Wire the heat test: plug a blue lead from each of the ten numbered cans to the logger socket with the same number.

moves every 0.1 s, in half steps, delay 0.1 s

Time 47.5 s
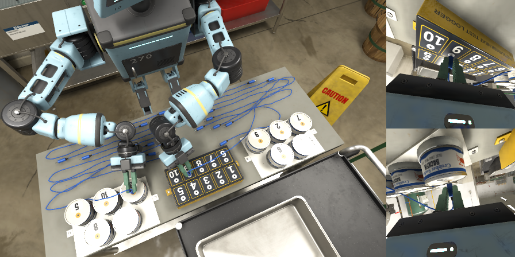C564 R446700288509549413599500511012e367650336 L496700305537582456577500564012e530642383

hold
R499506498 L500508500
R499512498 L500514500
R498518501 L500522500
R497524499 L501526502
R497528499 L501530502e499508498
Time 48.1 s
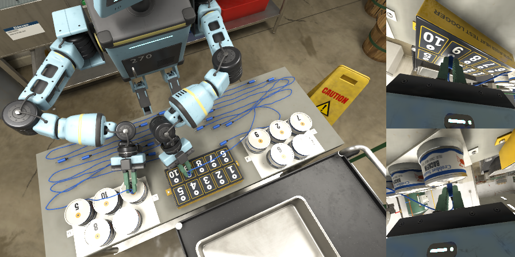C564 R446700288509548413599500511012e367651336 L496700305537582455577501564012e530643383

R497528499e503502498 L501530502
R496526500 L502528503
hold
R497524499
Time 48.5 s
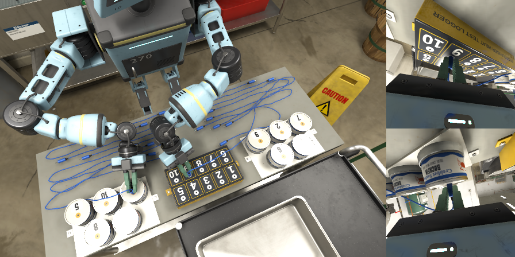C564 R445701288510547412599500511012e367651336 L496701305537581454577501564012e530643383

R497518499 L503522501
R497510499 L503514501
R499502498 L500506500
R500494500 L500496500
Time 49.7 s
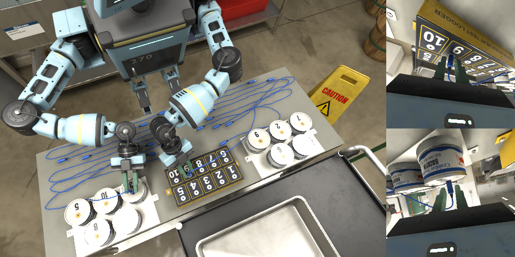C564 R446700288508549413600500510022e367650336 L496701305536582456577500564022e530642383

R499500505 L498496501
R497490511 L496484505
R499478522 L491470512
R497472530502500499500e494482501 L489462516502498499503
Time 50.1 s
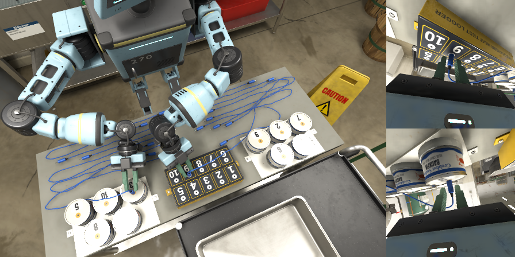C564 R445698290509549413600500510022e367649336 L495697306536582456577500564022e530640383

R497462534507502496500e494476501 L490452518502496503500e501466506
R500454535514506492500e492474502 L495446519502490511500
R507450531528514481500e497472502 L505444520504482521500
R514452527540520473500e503472501 L517450525506474529500
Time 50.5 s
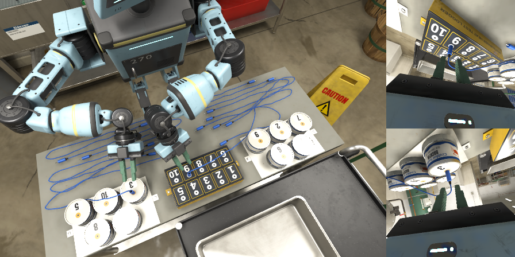C564 R446688298508559419600491504022e365644337 L494686310533586460571505570025e533634384

R524458528547522469500e511476498 L532466530506470534500
R533472531549522468500e514482496 L542488535509468534500
R541488536548522466500 L549504538510468536500
R543504540549522465500 L549510538507468535500
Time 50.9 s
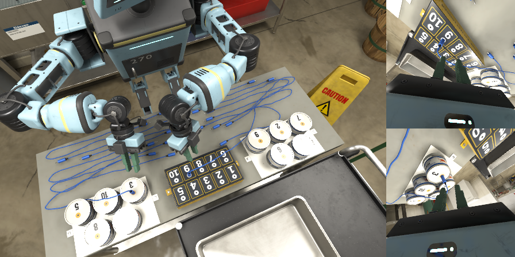C564 R452681304513581442593470480022e368640336 L502681318517594471550517585025e546634389

R544518541550522467500 L547518539507468535500
R543518540549524468500 L546516537507468535500
R543518540548524466500 L547516539507468535500
R543518540548522466500e502526499 L547516539507468535500
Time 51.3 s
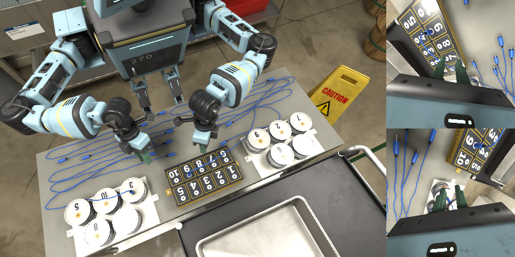C564 R462684313527592472578461450022e371645335 L513685326497598478522522595025e562641399

R541520541548522466500 L547516539507470535500
R542522538548524466500 L547518539507470535500
R541526536549522468500 L546520537507468535500e555530563
R538530535549522465500 L545526536509468534500e550528563
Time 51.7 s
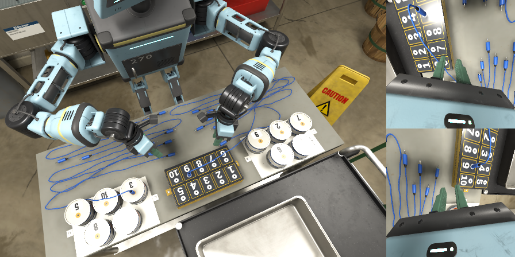C564 R471689322547588499557468425022e370653335 L523688335476595480493519598025e575649412

R529540529549524465500 L538536531508468533500
R521552520548522466500 L529548525506468534500
R514552512546522468500e471560525 L521552515506470534500
R511558510543520471500e473558528 L513558511508472533500
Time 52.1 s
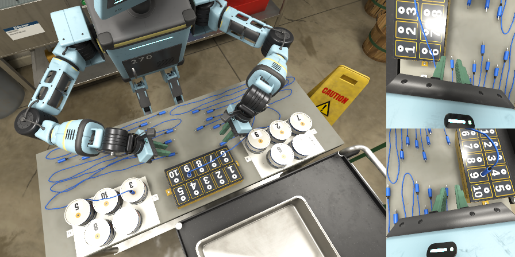C564 R477699327569570518536487408022e365667339 L530698340457587477466508594025e583658424

R508548505530516477500e481548523 L507550508506480525500
R503540505519510486500 L505540504502488515500
R501526502509504492500 L504526502
R503514501 L503514501
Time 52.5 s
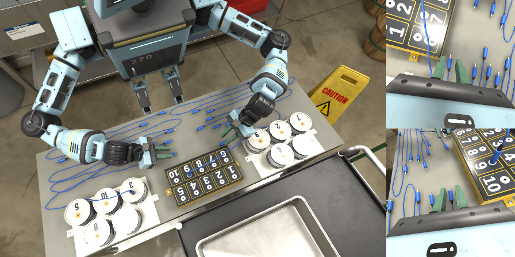C564 R478708328579558522527500404022e362676343 L532707342449582474455500589025e584664429

L500508500500500500500
hold
hold
hold
R501516509501498502500 L500514504
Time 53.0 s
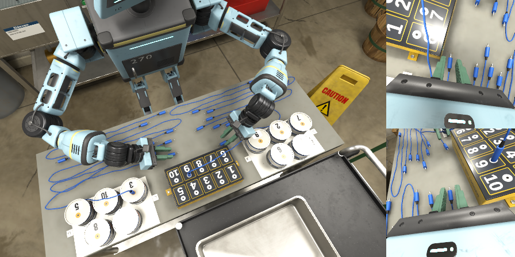C564 R478709328579557522527499404022e363676343 L532708342449582474455500589025e584664429

R500530516 L501530506500502500500
R500532512500498500500 L500534504
R499528503 L498528501
R500522500 L500522500
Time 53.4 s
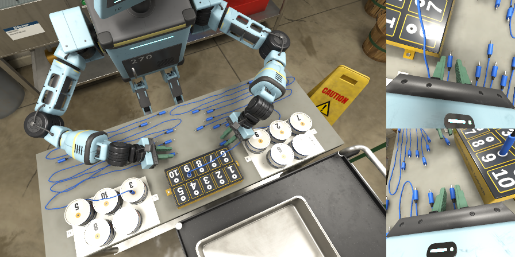C564 R478714330578558523528500404022e363679344 L532713342448582475456500590025e583667430

R500518500 L500518500
R500512500 L500512500
L500506500
hold
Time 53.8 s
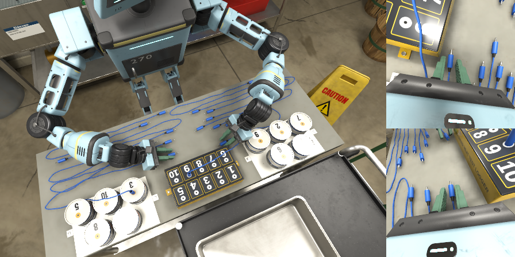C564 R478717330578558523528500404022e363680345 L532716342448582474456500590025e583668430

R499504498500500500479 L500506500500500500476
hold
hold
hold
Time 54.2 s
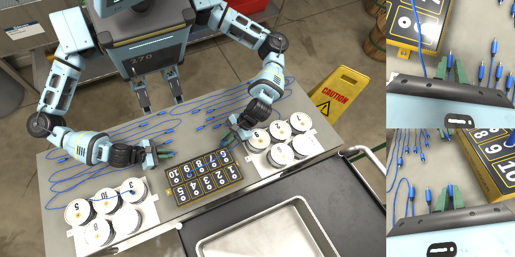C564 R478717330579557523529500404012e363680345 L531716343448582475456500590012e583668430

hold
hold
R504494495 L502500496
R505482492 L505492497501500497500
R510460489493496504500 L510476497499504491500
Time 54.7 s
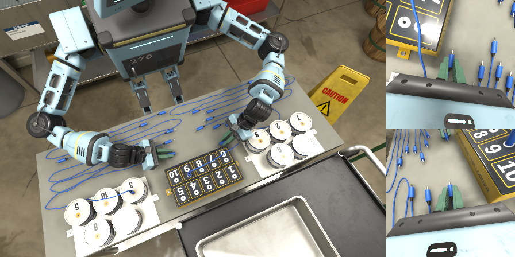C564 R478716330578558523528500404012e363680344 L532716342448582475456500590012e583668430

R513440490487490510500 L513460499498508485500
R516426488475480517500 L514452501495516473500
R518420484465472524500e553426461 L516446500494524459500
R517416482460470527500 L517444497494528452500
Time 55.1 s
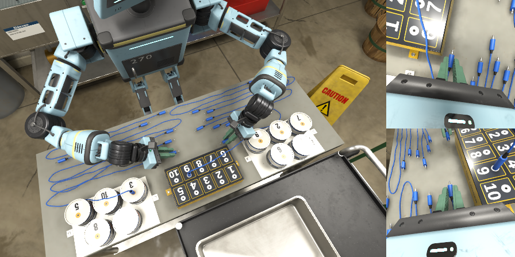C564 R481703327570568523540490409012e371668338 L534707342460589476466509593012e583660426

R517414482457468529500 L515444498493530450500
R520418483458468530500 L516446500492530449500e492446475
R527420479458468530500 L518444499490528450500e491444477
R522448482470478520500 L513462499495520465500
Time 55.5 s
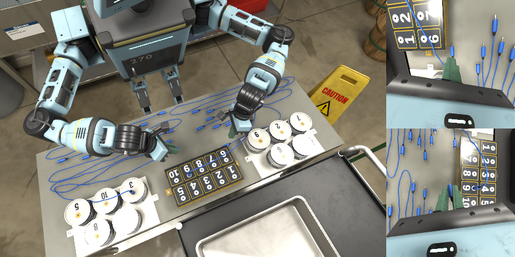C564 R485687323551585514561476425012e383655333 L538696342487596477490522597000e582651422

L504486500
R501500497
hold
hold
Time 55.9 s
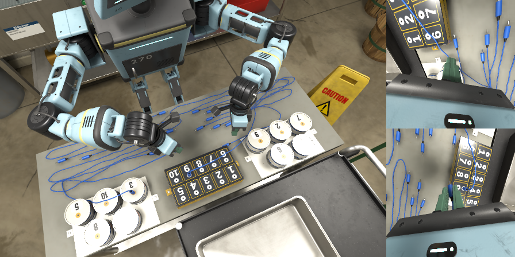C564 R488680321542590507570472435012e391648332 L539691342500597476502524597000e581647420

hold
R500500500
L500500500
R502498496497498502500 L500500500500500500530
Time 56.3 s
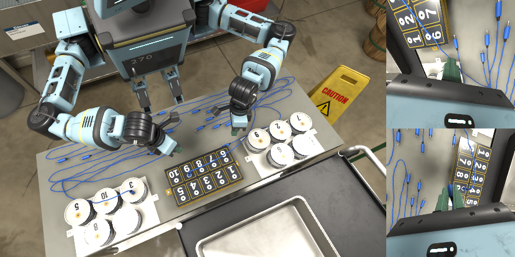C564 R488680321542590507570472434012e391648332 L539691342500597476502524597000e581647420

R520484483486488511500 L499496498500494504500
R541470468470476520500 L496492498502488511500
R556472454462470526500 L492492495501478521500
R563482445458468528500 L486496492500466528500
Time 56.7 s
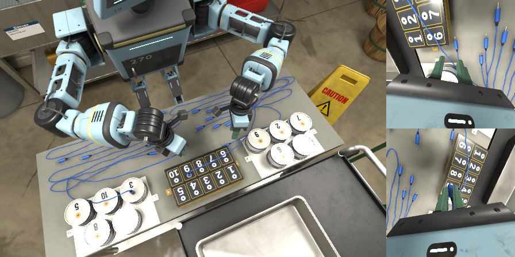C564 R495675314530595495583471452012e405640333 L538690341494597476491524597030e581647420

R562488441457468529500 L486514492503462531500
R562494441457468529500 L489534493502460534500
R562512444457468529500 L493546497502460534500
R556532450456466527500 L496546498502460534500
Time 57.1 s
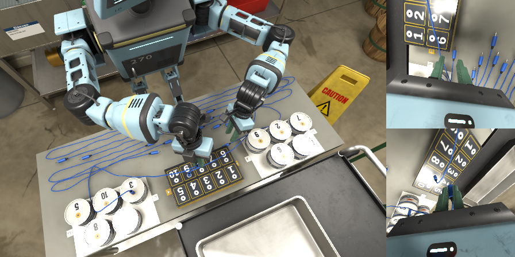C564 R509674301513594470596481482012e429634341 L536696340478594473457515589030e582654423

R538554466456468527500e551512525 L496544498502460534500e512532528
R520572479459470525500 L496542498500464531500e510528529
R511570487469476519500 L495536499500474523500
R508556493481486511500 L497528499501484513500
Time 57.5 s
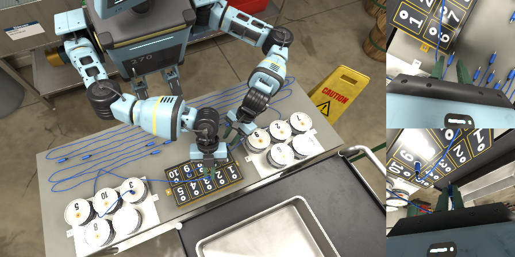C564 R514686296506585448600496506012e436636345 L535704339466588467435503576030e584659427

R505538497491494505500 L499520498501492506500
R502522499 L500510500
R499510498 L498504501
hold
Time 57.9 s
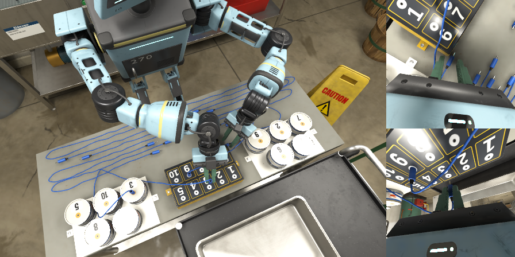C564 R515693295506582443599500510012e437641345 L535708339464587466431500572030e584662429

hold
hold
R500510493 L499516498500504500500
R500518484 L499530498500506500500
R500520488 L500534500
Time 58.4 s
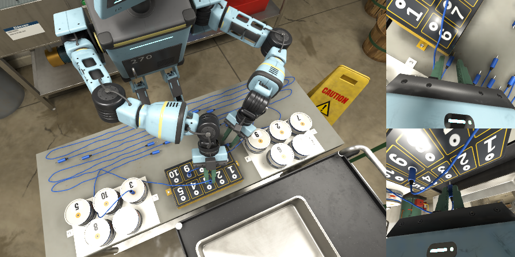C564 R515695294506582443599500510012e438643345 L534710339463587467432500574030e584664429

R500518496 L500528500
R500516500 L500522500
R500514500 L502516499
R500512500 L502512499
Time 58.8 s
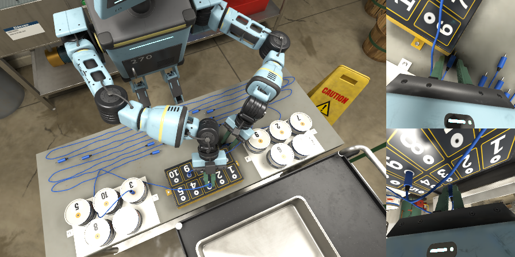C564 R515698293506582443599500510012e438645345 L534716339463587467433500574030e583666429

R500512500 L500508500500500500470
R500512500
R500514500
hold
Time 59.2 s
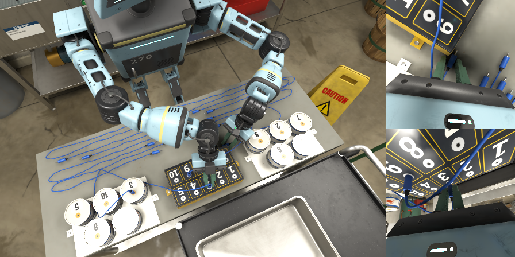C564 R515700293506581442599500510012e438646345 L534716339463587466433500574013e583666429

hold
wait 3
R500514500
R500522500
R500526500
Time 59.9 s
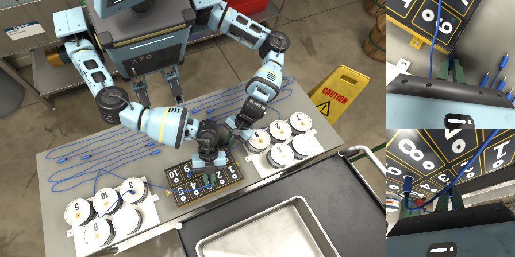C564 R515701293506581442599500510012e438646345 L534716339463587467433500574011e583666429

R497530499
R497530499
R497528499
hold
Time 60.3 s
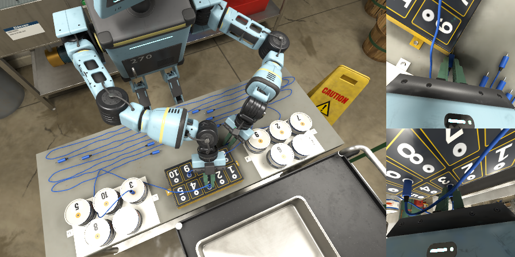C564 R515702293507581441599499511012e438647345 L534716339463586466433500574011e583666429

hold
R497522499
R499514498
R500504500
R502496499
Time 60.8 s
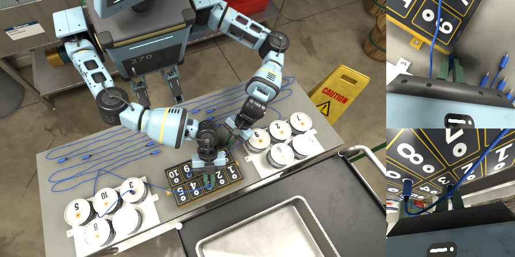C564 R515702293506581442599500510012e438647345 L534716339463586466433500574011e583666429

R502494499
hold
hold
R500496500500500500510e500492500
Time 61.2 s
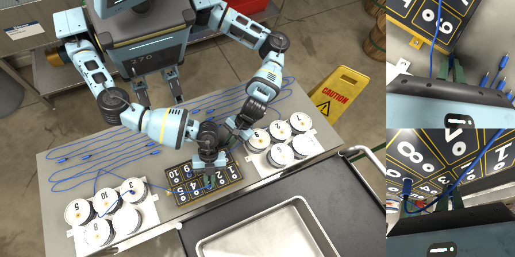C564 R515702293506582443599500510012e438647345 L534716339463587467433500574011e583666429

R500498500e503488501
Re500498500
hold
R499496503
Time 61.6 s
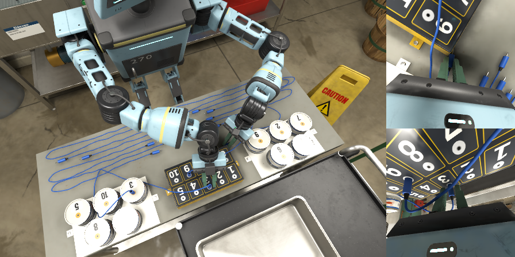C564 R515702293506582443599500510022e438646345 L534716339463587467433500574011e583666429

R500482507
R499464514 L503500498
R496452521 L505492497499500498500
R491440524505504497500 L511478498499504494500
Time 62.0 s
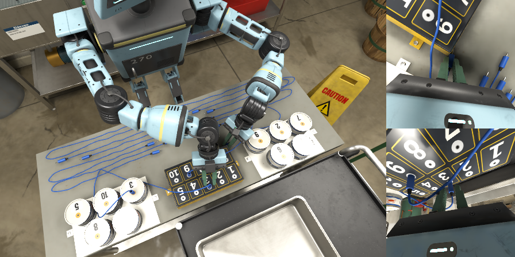C564 R515696296506582443599500510022e437642344 L534716339463587467433499575011e583666429

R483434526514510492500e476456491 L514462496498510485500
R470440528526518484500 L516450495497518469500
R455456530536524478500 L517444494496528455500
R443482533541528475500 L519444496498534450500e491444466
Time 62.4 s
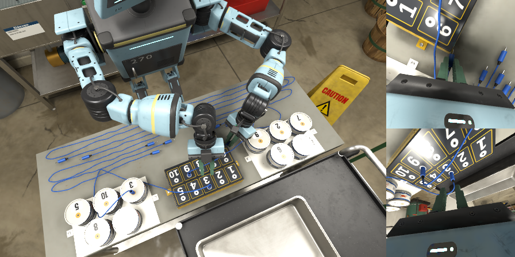C564 R510682302508589454600490499022e428635340 L537708339474592470443510582011e583659425

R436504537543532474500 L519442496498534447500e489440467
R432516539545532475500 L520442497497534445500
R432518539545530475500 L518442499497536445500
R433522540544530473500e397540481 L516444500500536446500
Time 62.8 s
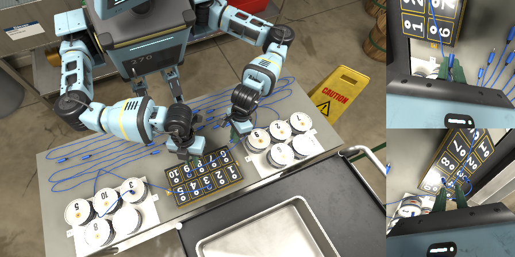C564 R496683310519596482593476471022e408641333 L541696339504596472474528593013e580647418

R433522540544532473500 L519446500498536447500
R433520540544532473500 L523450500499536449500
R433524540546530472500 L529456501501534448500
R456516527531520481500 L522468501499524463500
